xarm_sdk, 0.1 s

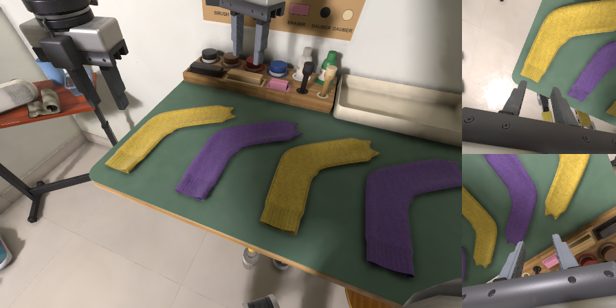R 540 -169 951, -1 0 -100, 87 49 -1, 46. L 481 100 927, 0 -1 -100, -40 -91 0, 42. Base. Head -15 48. Camera 116 -20 1148, 65 -17 -74, -26 -97 0
right.set_servo_cartesian([540.2, -168.5, 950.7, -179.7, -0.2, 119.4])
right.set_gripper_position(355)
left.set_servo_cartesian([480.8, 100.1, 927.4, 179.7, -0.2, -23.8])
left.set_gripper_position(324)
base.move(0.0, 0.0, 0.0)
head.move(-14.9, 48.1)

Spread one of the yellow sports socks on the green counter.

right.set_servo_cartesian([550.7, -150.7, 937.3, -180.0, 0.0, 111.9])
left.set_servo_cartesian([482.4, 105.9, 917.9, 180.2, 0.1, -26.8])
head.move(-15.0, 48.1)
